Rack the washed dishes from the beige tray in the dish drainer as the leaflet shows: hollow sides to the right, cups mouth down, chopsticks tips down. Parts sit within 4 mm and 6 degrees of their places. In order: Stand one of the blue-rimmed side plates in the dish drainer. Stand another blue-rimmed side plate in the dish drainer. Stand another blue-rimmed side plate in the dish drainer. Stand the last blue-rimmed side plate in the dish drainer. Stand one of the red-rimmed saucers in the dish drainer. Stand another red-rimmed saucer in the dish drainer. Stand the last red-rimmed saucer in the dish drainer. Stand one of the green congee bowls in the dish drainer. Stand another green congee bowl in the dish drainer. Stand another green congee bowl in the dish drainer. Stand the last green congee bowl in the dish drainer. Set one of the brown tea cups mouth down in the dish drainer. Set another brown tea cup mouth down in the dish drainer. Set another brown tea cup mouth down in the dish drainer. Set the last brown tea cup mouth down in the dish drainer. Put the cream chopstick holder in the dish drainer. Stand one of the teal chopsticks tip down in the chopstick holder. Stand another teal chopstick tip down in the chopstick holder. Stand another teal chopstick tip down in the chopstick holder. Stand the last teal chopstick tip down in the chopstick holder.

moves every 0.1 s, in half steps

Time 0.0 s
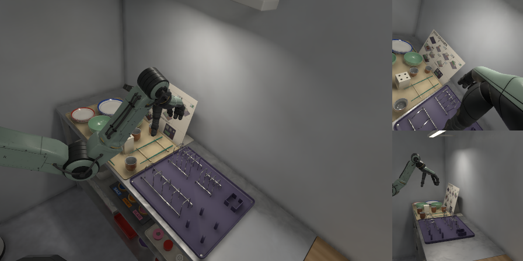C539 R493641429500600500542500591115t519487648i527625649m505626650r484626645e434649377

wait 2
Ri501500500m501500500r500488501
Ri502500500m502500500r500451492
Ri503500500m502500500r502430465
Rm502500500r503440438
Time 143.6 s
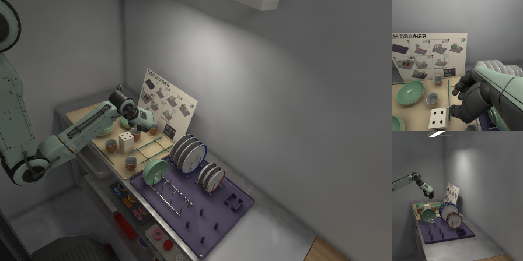C539 R459680468467587536591520537023t519535648i531578649m508577649r487548580e399648368

R450554589495470469500
R447560590495468469500
R444564591495468469500
R447564590495468469500
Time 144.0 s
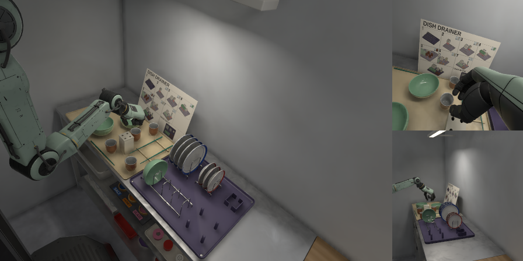C539 R447693488482595524581501558023t519535648i531578649m508577649r487548580e403648373

R448560588495468469500
R452552579496470471500
R459540565496474476500
R466532555496478480500
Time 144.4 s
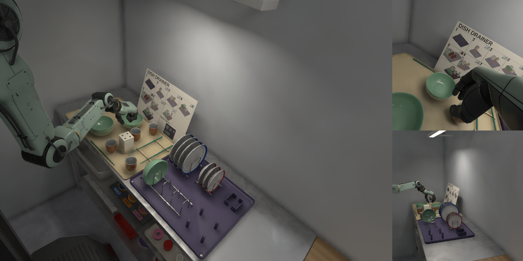C539 R438704504497598517566489575023t519535648i531578649m508577649r487548580e405647383

R468526554496478480500
R473520549498480481500
R477514540499484484500
R483510527498488490500
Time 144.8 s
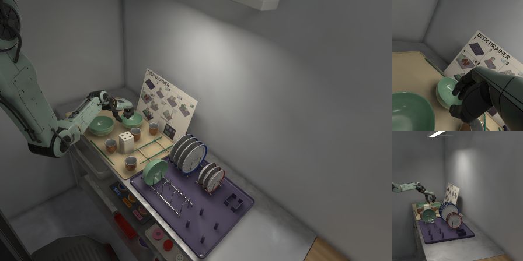C539 R432708514508599515553483583023t519535648i531578649m508577649r487548580e405646392

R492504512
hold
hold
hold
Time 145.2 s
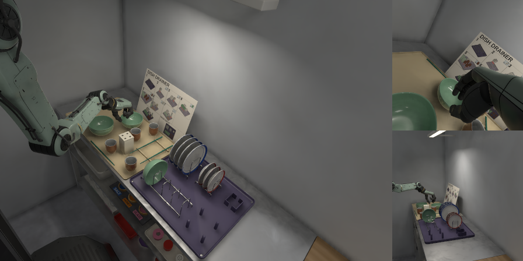C539 R432708514509599515552483584023t519535648i531578649m508577649r487548580e405646394

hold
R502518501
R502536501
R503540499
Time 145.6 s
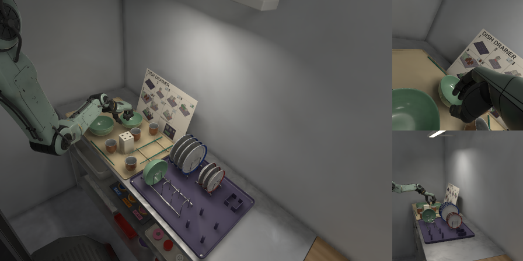C539 R432713515509599515552483584023t519535648i531578649m508577649r487548580e405645394

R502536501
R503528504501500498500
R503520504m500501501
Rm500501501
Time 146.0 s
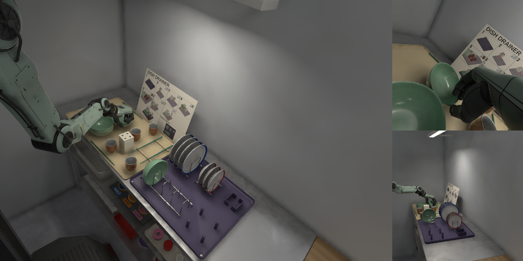C539 R433719515509598515551483584023t519535648i531578649m508577650r487548580e405645397

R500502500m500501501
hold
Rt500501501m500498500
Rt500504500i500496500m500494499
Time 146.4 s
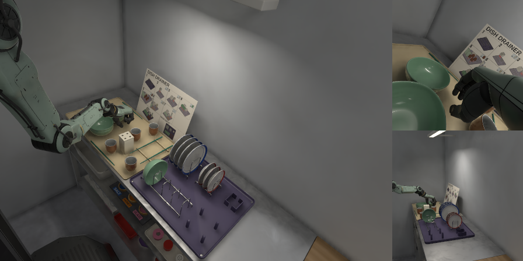C539 R433719515509598515551482584022t519536649i531578649m508577650r487548580e405645397

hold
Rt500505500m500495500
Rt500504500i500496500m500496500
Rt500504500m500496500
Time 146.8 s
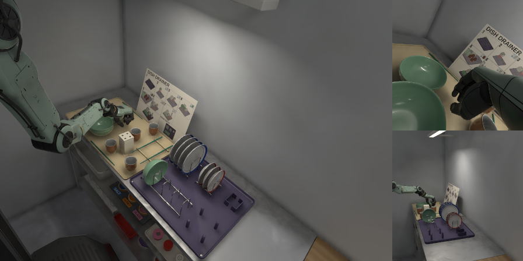C539 R433719515509598515551482584011t520541649i531573650m508570650r487548580e405645397

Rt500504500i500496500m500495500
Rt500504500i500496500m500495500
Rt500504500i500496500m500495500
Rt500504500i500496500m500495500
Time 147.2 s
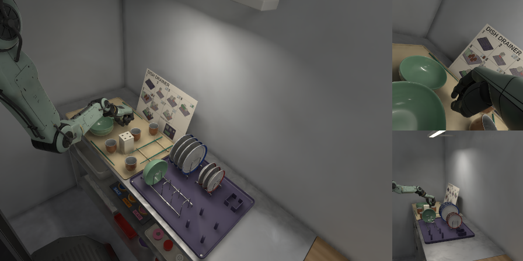C539 R433719515509598515551482584001t520546649i531568650m508564650r487548580e405645397

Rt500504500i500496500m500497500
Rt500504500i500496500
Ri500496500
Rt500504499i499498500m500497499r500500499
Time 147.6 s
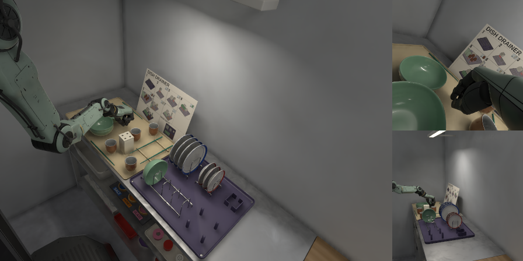C539 R433719515509598515551482584000t520549649i531563650m508562650r487548580e405645397

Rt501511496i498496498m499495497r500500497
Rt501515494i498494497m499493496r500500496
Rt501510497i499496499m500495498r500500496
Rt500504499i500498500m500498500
